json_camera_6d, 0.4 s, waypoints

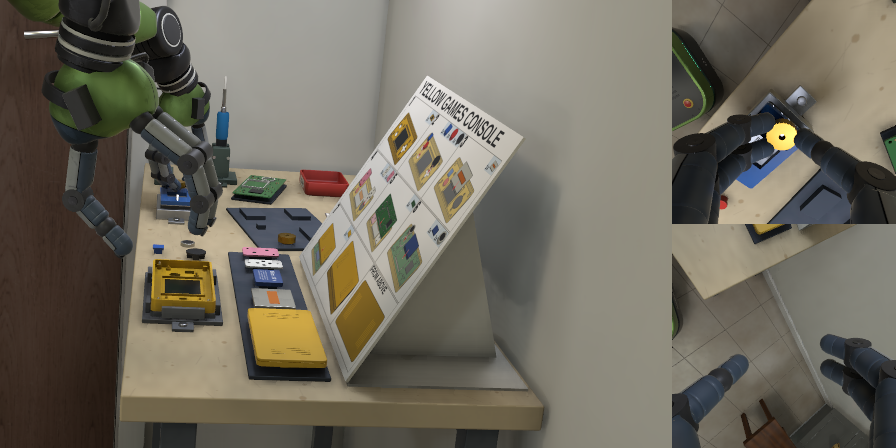R -149 2 922, 36 90 25, 91 -29 -30, 59, tips 0 -38 145, 12 38 147, -12 38 147. L -244 -70 1710, -9 96 26, 68 -13 72, 15, tips 0 17 145, 12 -16 146, -12 -15 146. Base. Camera 443, 9 -96 -26
{"right": {"position": [-0.149, 0.002, 0.922], "rotation": [0.199, -0.335, 0.921, 0.910, -0.286, -0.300], "gripper": 0.059, "thumb": [0.000, -0.038, 0.145], "index": [0.012, 0.038, 0.147], "middle": [-0.012, 0.038, 0.147]}, "left": {"position": [-0.244, -0.070, 1.710], "rotation": [-0.728, -0.242, 0.642, 0.679, -0.125, 0.723], "gripper": 0.015, "thumb": [0.000, 0.017, 0.145], "index": [0.012, -0.016, 0.146], "middle": [-0.012, -0.015, 0.146]}, "base": [0.000, 0.000, 0.000]}

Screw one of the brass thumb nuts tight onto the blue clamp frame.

{"right": {"position": [-0.149, 0.002, 0.922], "rotation": [0.199, -0.335, 0.921, 0.910, -0.286, -0.300], "gripper": 0.059, "thumb": [0.000, -0.039, 0.145], "index": [0.012, 0.039, 0.146], "middle": [-0.012, 0.039, 0.146]}, "left": {"position": [-0.244, -0.070, 1.709], "rotation": [-0.080, -0.260, 0.962, 0.992, 0.073, 0.103], "gripper": 0.000, "thumb": [0.000, -0.001, 0.138], "index": [0.012, -0.001, 0.140], "middle": [-0.012, -0.003, 0.142]}, "base": [0.000, 0.000, 0.000]}
